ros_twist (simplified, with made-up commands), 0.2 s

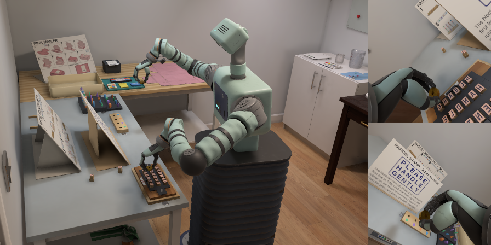R 395 -404 302, 0 0 -100, 100 -1 0, 18, tips 12 22 105, 19 54 105, 5 53 105. L 421 104 109, 0 0 -100, -98 -18 0, 18, tips 13 -23 105, 21 -53 105, 5 -54 105. Base. Camera 606 1409 970, -21 -87 -44, -98 21 5

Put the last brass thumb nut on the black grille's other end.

right_twist: {linear: {x: -0.001, y: -0.002, z: -0.001}, angular: {x: 0.00, y: 0.00, z: 0.00}}
right_gripper: {position: 0.003}
right_thumb: {thumb_x: 0.000, thumb_y: 0.000, thumb_z: 0.000}
right_index: {index_x: 0.000, index_y: 0.000, index_z: 0.000}
right_middle: {middle_x: 0.000, middle_y: 0.000, middle_z: 0.000}
left_twist: {linear: {x: 0.000, y: -0.002, z: 0.000}, angular: {x: 0.00, y: 0.00, z: 0.00}}
left_gripper: {position: 0.003}
left_thumb: {thumb_x: 0.000, thumb_y: 0.000, thumb_z: 0.000}
left_index: {index_x: 0.000, index_y: 0.000, index_z: 0.000}
left_middle: {middle_x: 0.000, middle_y: 0.000, middle_z: 0.000}
cmd_vel: {linear: {x: -0.050, y: 0.006}, angular: {z: 0.44}}
